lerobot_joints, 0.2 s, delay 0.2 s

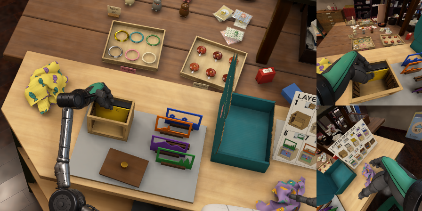R joints 10 116 66 131 -71 84 -43, 418 -142 299, 42 63 -65, 62 -73 -31, 96, tips 15 -12 123, 21 106 124, 4 106 125, -13 107 122, -28 104 102. L joints -8 82 55 76 104 -75 11, 515 581 137, 21 -52 -83, -94 -35 -2, 4, tips 15 -32 125, 16 -60 126, 6 -42 71, -10 -40 63, -22 -40 57. Torso joints 105. Base. Camera -384 110 1694, 52 17 -84, 43 -90 9
{"right_j1.pos": 10.5, "right_j2.pos": 115.5, "right_j3.pos": 66.2, "right_j4.pos": 131.2, "right_j5.pos": -70.5, "right_j6.pos": 84.1, "right_j7.pos": -42.9, "right_grip.pos": 100, "right_thumb_x.pos": 14.9, "right_thumb_y.pos": -12.0, "right_thumb_z.pos": 123.1, "right_index_x.pos": 21.1, "right_index_y.pos": 105.6, "right_index_z.pos": 124.2, "right_middle_x.pos": 3.9, "right_middle_y.pos": 106.3, "right_middle_z.pos": 125.3, "right_ring_x.pos": -12.6, "right_ring_y.pos": 106.7, "right_ring_z.pos": 121.6, "right_little_x.pos": -28.1, "right_little_y.pos": 104.4, "right_little_z.pos": 102.2, "left_j1.pos": -8.1, "left_j2.pos": 81.6, "left_j3.pos": 55.5, "left_j4.pos": 75.9, "left_j5.pos": 104.4, "left_j6.pos": -75.2, "left_j7.pos": 11.3, "left_grip.pos": 4, "left_thumb_x.pos": 14.9, "left_thumb_y.pos": -32.5, "left_thumb_z.pos": 124.7, "left_index_x.pos": 15.6, "left_index_y.pos": -60.0, "left_index_z.pos": 125.6, "left_middle_x.pos": 6.0, "left_middle_y.pos": -42.1, "left_middle_z.pos": 70.5, "left_ring_x.pos": -9.7, "left_ring_y.pos": -40.4, "left_ring_z.pos": 63.0, "left_little_x.pos": -21.8, "left_little_y.pos": -39.9, "left_little_z.pos": 56.7, "t1.pos": 105.3, "forward.pos": 0.0, "left.pos": 0.0, "turn_left.pos": 0.0}

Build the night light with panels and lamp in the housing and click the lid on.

{"right_j1.pos": 10.5, "right_j2.pos": 115.5, "right_j3.pos": 66.2, "right_j4.pos": 131.2, "right_j5.pos": -70.5, "right_j6.pos": 84.1, "right_j7.pos": -42.9, "right_grip.pos": 100, "right_thumb_x.pos": 14.9, "right_thumb_y.pos": -12.0, "right_thumb_z.pos": 123.1, "right_index_x.pos": 21.1, "right_index_y.pos": 105.6, "right_index_z.pos": 124.2, "right_middle_x.pos": 3.9, "right_middle_y.pos": 106.3, "right_middle_z.pos": 125.3, "right_ring_x.pos": -12.6, "right_ring_y.pos": 106.7, "right_ring_z.pos": 121.6, "right_little_x.pos": -28.1, "right_little_y.pos": 104.3, "right_little_z.pos": 102.2, "left_j1.pos": -6.3, "left_j2.pos": 83.9, "left_j3.pos": 56.7, "left_j4.pos": 75.4, "left_j5.pos": 104.8, "left_j6.pos": -77.8, "left_j7.pos": 13.3, "left_grip.pos": 8, "left_thumb_x.pos": 14.9, "left_thumb_y.pos": -30.9, "left_thumb_z.pos": 124.7, "left_index_x.pos": 14.6, "left_index_y.pos": -63.6, "left_index_z.pos": 125.7, "left_middle_x.pos": 6.1, "left_middle_y.pos": -43.4, "left_middle_z.pos": 73.7, "left_ring_x.pos": -9.7, "left_ring_y.pos": -40.4, "left_ring_z.pos": 65.8, "left_little_x.pos": -21.7, "left_little_y.pos": -39.9, "left_little_z.pos": 58.7, "t1.pos": 105.3, "forward.pos": 0.1, "left.pos": 0.0, "turn_left.pos": 0.0}
